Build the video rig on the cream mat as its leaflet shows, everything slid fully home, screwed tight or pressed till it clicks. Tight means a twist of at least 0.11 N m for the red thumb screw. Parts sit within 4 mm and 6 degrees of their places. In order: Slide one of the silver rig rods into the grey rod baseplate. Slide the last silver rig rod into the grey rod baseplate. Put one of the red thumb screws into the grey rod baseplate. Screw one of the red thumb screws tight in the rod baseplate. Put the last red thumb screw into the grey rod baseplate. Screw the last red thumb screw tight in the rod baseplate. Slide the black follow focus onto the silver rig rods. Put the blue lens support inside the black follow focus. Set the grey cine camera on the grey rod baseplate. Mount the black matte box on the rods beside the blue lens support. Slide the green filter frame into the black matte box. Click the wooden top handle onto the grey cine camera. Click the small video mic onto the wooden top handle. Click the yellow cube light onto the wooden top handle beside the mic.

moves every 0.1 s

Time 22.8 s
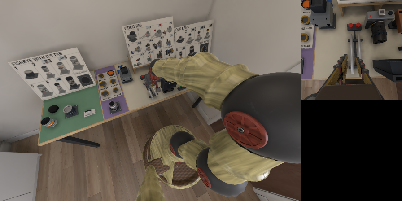C561 R500655365486593533592500539028e542534261

R501509501500500500500
R501509500
R500508500
R500504500500500500500
R501500500
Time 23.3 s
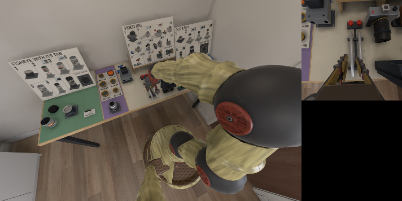C561 R499660366486594533592500539028e541535264

hold
hold
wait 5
R500507502
R499516505
R498522507
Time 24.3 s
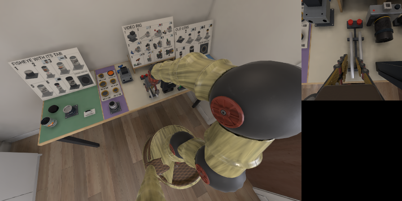C561 R499664367487594532592500539028e539536268

R498522507500501500500
R498517506
R499512503500500500500
R501506501
R501501500
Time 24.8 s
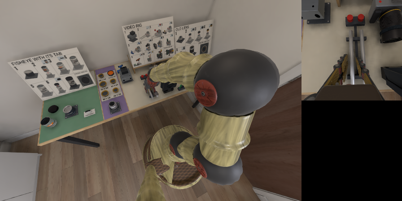C561 R498673370487594532592500538028e536538275

hold
R501498500500500500472
hold
hold
R501498499
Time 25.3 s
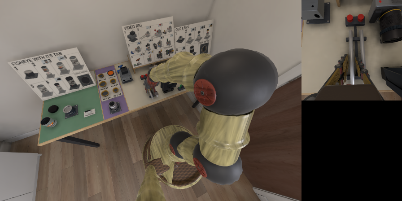C561 R498673370487594532592500538020e536538276

hold
hold
hold
hold
hold
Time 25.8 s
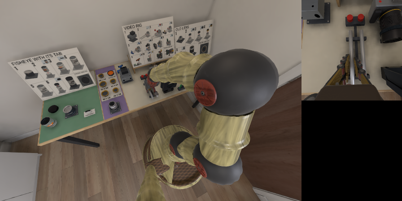C561 R498673370487594532592500538014e536538276

hold
hold
hold
R501498500
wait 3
R500489500
R498479499
R486478495
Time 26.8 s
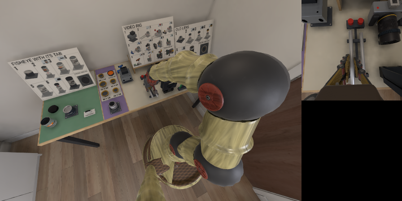C561 R496667370487594532593500538014e537537273

R471484490
R459491488
R453497485
R450500484
R451499484
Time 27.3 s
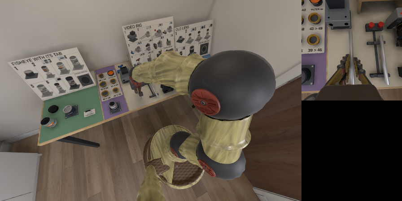C561 R472664363488594532593499538014e533537274

R455498485
R461498488
R472499497
R484499505
R494499505
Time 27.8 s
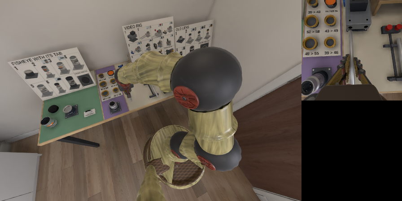C561 R457665361487594532592500538014e526538278

hold
hold
hold
hold
hold
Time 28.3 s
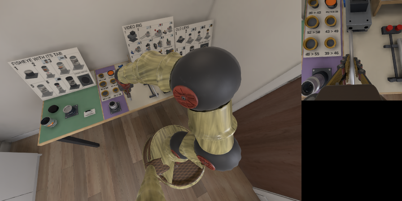C561 R456665361487594532592500538014e525538278

hold
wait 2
R500497504
R498497509
R497498510
R498499508
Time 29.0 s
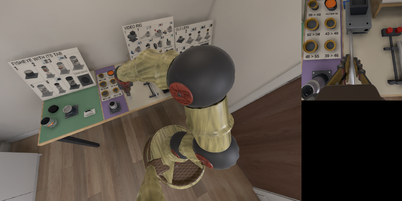C561 R455664364487594531592500538014e524539280

R499498505
hold
hold
hold
R498498507
